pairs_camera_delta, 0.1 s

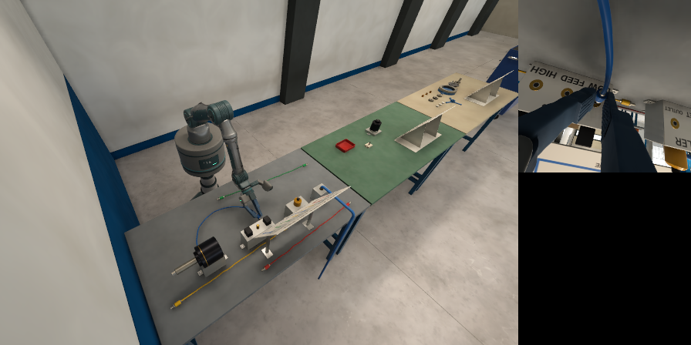R 1 246 1344, 45 89 3, 80 -42 43, 15. Base. Camera 1196, 2 -69 -72

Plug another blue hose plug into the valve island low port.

position x=+5 y=+5 z=-6 rotation rx=+0.1 ry=+0.0 rz=+0.1 grip=-15 | base forward=+0 left=+0 turn_left=+0.0
